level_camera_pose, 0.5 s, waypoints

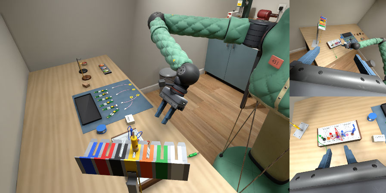R 38 491 536, -53 79 -31, -50 0 87, 40. L 367 86 215, -77 54 35, 27 -22 94, 110. Camera 1453, -4 58 82, 100 6 0
R510623384447579469450500587040 L592521304423554535527478594110

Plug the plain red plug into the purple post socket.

done
